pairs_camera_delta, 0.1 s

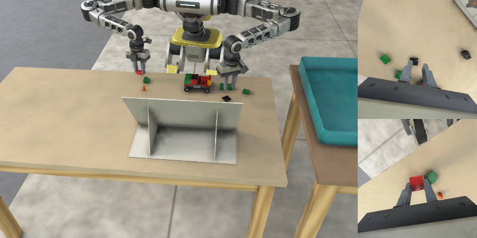R -198 -245 1663, 3 76 65, 91 26 -33, 30. L 226 -146 1462, 3 75 66, -95 22 -21, 26. Base. Camera 948, -3 -76 -65

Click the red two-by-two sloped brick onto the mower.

R: position x=+52 y=-8 z=-25 rotation rx=+0.3 ry=+9.0 rz=+7.6 grip=-30 | L: position x=+32 y=+9 z=-5 rotation rx=+0.0 ry=+0.1 rz=+0.0
